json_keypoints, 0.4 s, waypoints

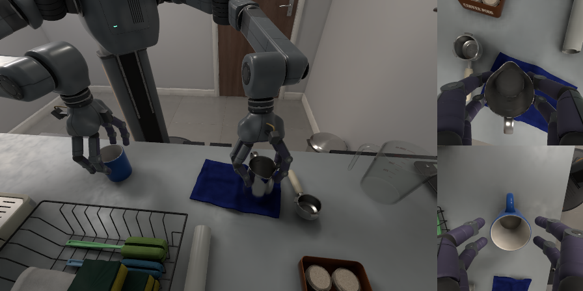R 531 -290 92, 0 0 -100, -71 70 0, 97, tips 22 -58 176, 22 58 176, -22 58 176, -22 -58 176. L 863 5 78, 30 -17 -94, -50 -87 0, 58, tips 22 38 176, 22 -40 176, -22 -42 176, -22 40 175. Camera 1064 -288 510, -58 44 -68, 62 78 -2
{"right": {"points": [531.9, -289.8, 212.2, 573.2, -331.1, 92.1, 489.8, -248.9, 92.3], "thumb": [22.0, -58.3, 176.1], "index": [22.1, 58.0, 175.8], "middle": [-22.1, 57.9, 175.8], "ring": [-22.1, -58.4, 175.9]}, "left": {"points": [826.8, 25.8, 190.4, 843.1, -28.6, 77.8, 882.1, 38.9, 77.8], "thumb": [22.3, 37.5, 175.6], "index": [22.1, -39.7, 176.0], "middle": [-22.1, -41.6, 176.0], "ring": [-22.1, 39.8, 175.2]}}

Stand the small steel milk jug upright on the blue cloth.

{"right": {"points": [531.2, -289.8, 182.9, 573.1, -331.0, 62.9, 490.1, -247.9, 62.9], "thumb": [22.0, -58.6, 176.1], "index": [22.1, 58.3, 175.6], "middle": [-22.1, 58.3, 175.8], "ring": [-22.1, -58.0, 175.7]}, "left": {"points": [825.3, 25.6, 187.7, 845.9, -22.3, 75.1, 877.0, 32.7, 75.2], "thumb": [21.1, 23.4, 172.4], "index": [24.1, -18.7, 171.0], "middle": [-20.1, -18.6, 171.0], "ring": [-20.1, 18.8, 170.2]}}
